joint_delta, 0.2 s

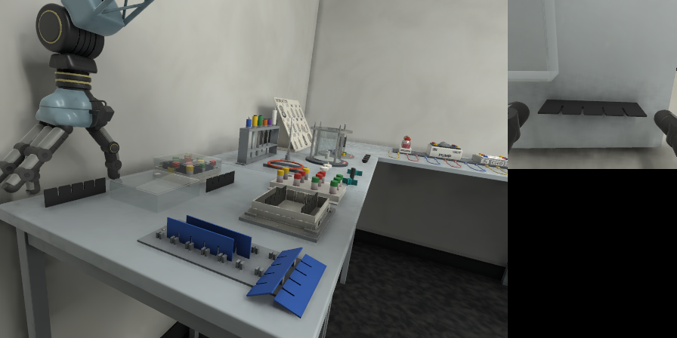R joints -22 94 -22 33 28 56 -81, 918 260 51, -1 2 -100, 3 100 2, 139, tips 0 -82 176, 30 124 158, 0 80 178, -30 124 158. Torso joints 785. Camera 352 608 235, 41 -88 -23, -89 -44 9

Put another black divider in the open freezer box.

R503512501483499501503501t500500500i500502499m500500500r500502499
